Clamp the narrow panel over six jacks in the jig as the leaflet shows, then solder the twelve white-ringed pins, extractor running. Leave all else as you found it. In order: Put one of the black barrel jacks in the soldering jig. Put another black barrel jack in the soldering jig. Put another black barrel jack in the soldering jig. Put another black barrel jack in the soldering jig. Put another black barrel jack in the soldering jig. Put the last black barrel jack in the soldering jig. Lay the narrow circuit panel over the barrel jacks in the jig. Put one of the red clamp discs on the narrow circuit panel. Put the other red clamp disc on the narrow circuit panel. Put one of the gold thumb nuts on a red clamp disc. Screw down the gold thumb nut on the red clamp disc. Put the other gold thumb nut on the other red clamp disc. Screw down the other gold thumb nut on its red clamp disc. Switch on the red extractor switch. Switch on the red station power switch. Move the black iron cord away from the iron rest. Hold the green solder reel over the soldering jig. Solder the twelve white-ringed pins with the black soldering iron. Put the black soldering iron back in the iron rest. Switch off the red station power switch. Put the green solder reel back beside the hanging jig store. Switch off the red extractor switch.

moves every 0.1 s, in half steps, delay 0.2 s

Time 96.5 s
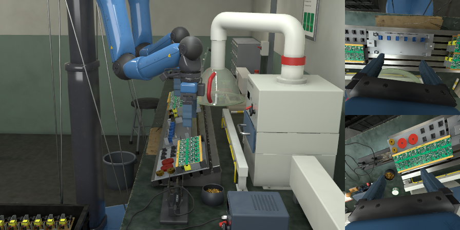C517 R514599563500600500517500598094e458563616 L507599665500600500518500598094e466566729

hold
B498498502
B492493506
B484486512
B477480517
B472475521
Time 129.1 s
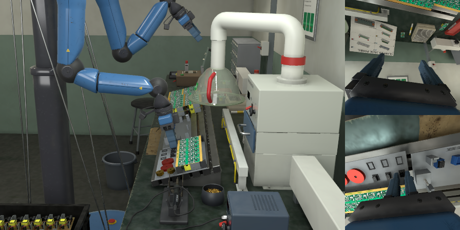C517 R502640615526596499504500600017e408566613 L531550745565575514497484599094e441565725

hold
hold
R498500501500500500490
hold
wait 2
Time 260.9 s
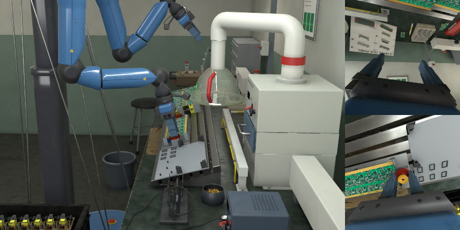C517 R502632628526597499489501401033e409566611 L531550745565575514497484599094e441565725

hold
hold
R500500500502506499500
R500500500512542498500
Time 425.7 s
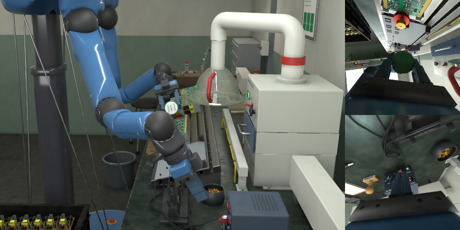C517 R523632493547588502508493599002e454589559 L499606628517548414596472503052e430616717

R530548495
R519540500
R509530501
R503522501
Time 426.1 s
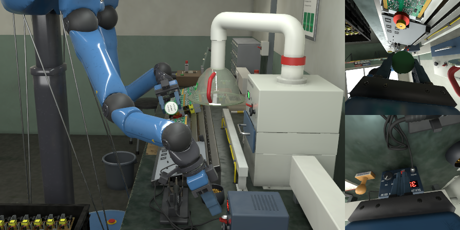C517 R531643491546589498504500600002e458585557 L499607628517548414596472503052e430616717

R502518499
R502518499
R504512499
hold
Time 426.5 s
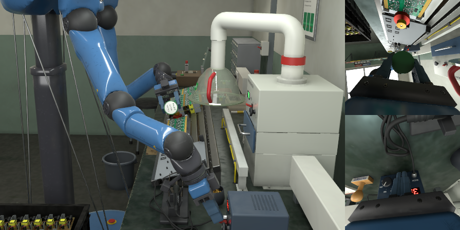C517 R531646491546589498504500600002e459585557 L498606628517548414596472503052e430616717

hold
hold
hold
hold
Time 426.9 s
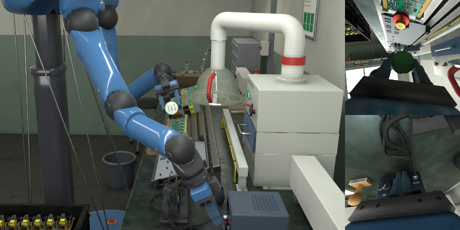C517 R532647491546589498504500600002e459585557 L499607628517548414596472503052e430616717

R496486501500500500540
R492466501500500500540
R481444500500500500540
R471428502500500500540
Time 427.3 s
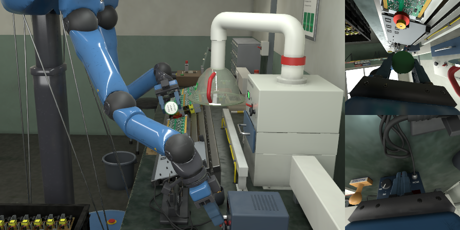C517 R531645491546589498504500600002e458586558 L499607627517548414596472503052e430616717

R465426510502500499540
R470436524507500495540
R492456548513502489538
R514472574520504484500
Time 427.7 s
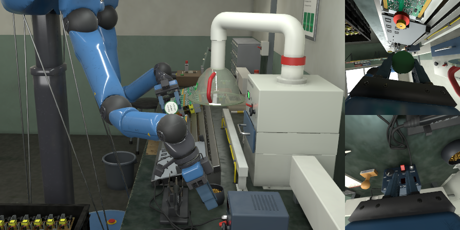C517 R525630492547588498504499600035e454590560 L499606628517548414596472503052e430616717

R528480601529504479500
R530478619534502475500 L501498502
R522474626536500476500
R513472629537498480500
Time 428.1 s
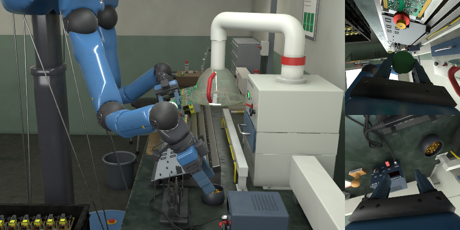C517 R527624510558581511506482598066e450599569 L499607628517548414596472503052e430616717

R502474629536496483500
R496474629535494485500
R488474630536492489500
R479476629538490493500
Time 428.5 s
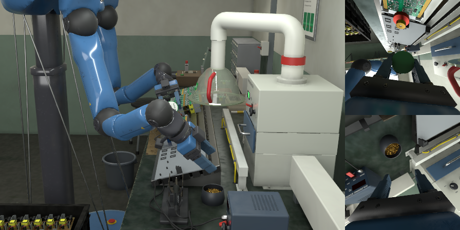C517 R529618537568567531501457590066e444607581 L499606628517548414596472503052e430616717

R469478626538488495500
R461480622537486495500
R454482621536486500500
R450482620537486502500
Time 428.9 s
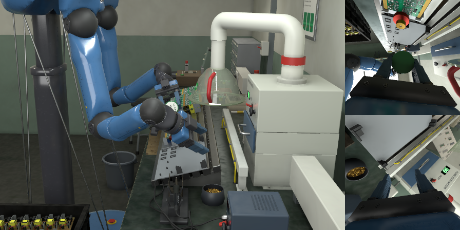C517 R523613565568552552493435575066e436613594 L499606628517548414596472503052e430616717

R445480618537486503500
R439480614536484506500
R433478609535482509500
R430476606535482509500
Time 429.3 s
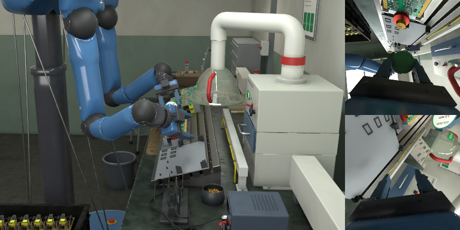C517 R512609590561538570489417555066e425616607 L499606628517548414596472503052e430616717

R433478597533484509500
R443482589529486509500
R472490576519490506500
R500500564510494503500
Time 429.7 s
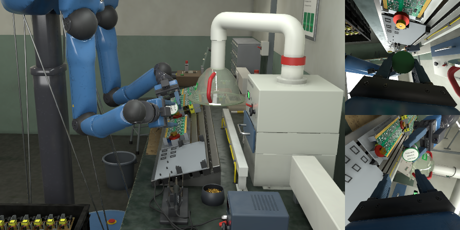C517 R497605612550524584490406532066e414616619 L499606628517548414596472503052e430616717

R515506554504496501500
R521508546
R519508534
R513506525
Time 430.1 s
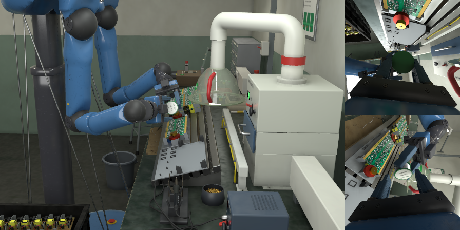C517 R497605626546519587491404526066e409615621 L499606628517548414596472503052e430616717

R507502512
hold
hold
R500500500500500500464
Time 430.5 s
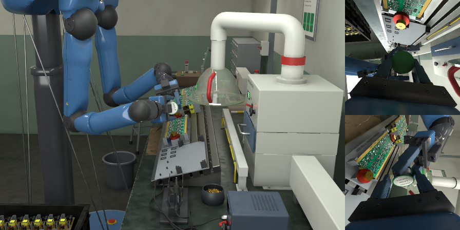C517 R499606630546519587491404526066e408615621 L499606628517548414596472503052e430616717

hold
hold
hold
hold
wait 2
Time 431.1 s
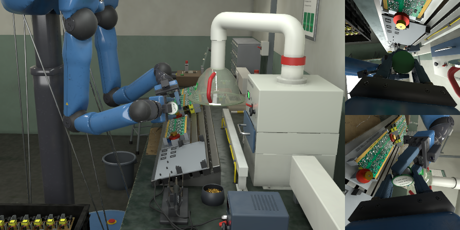C517 R499606630546519587490404526053e408615621 L499607628517548414596472503052e430616717

hold
hold
hold
L500498500500500500516
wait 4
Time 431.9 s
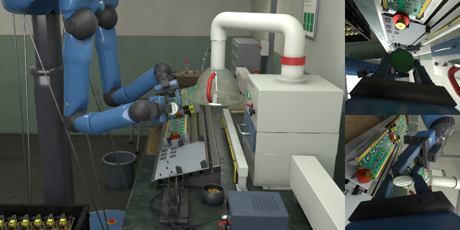C517 R499606630546519587491404526053e408615621 L499606628517548414596472503068e430616717

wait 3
R500498500 L498496505
L495492517
L494484532
L492472548
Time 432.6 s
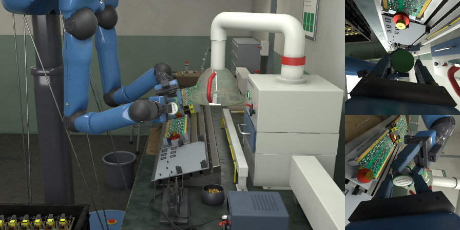C517 R499606630546519587491404526053e408615621 L499606628517548414596472503068e430616717

L488468555
L489472551
R506500494497502499500 L491478539
R517504481493504498500 L494486525
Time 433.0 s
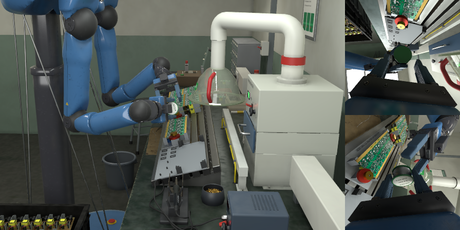C517 R499606630546519587491404526053e408615621 L497600639517548414596472503068e427616719

R536510459486506497500 L498492513
R559518434478510493500
R574520416471514491500
R580518405467516491500
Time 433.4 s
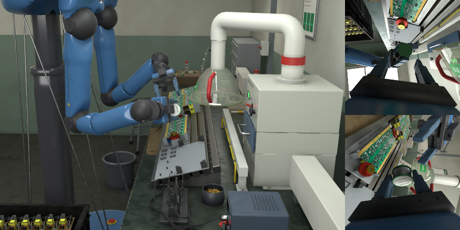C517 R505608624549525584490406534053e415616617 L496598644517548414596472503068e426616720

R578512399467516491500
R576504394465516491500
R573496391466516493500
R569492390466516493500
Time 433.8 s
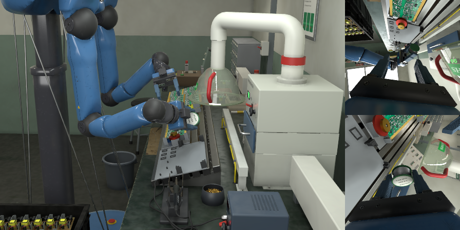C517 R523612603560539570488418556053e430615606 L496598644517548414596472503068e426616720

R565488387464514494500
R561482386464514496500
R558478385465514498500
R556478384464514500500
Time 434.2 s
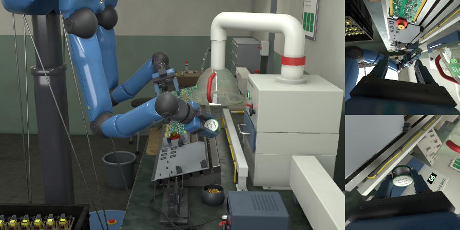C517 R538610578568552551492436577053e443611594 L496598644517548414596472503068e426616720

R553480383463512503500
R551484382462510505500
R549498382460506512500
R547520389457502522500
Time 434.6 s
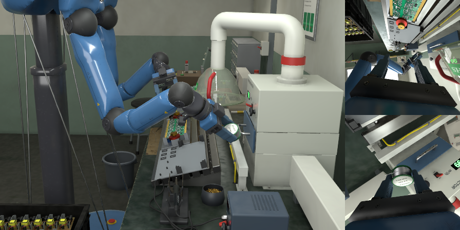C517 R552606550571565526501462593053e456602582 L496598644517548414596472503068e426616720

R539550409458496532500
R528584437463490543500
R523604464469488539500
R522606486481490524500
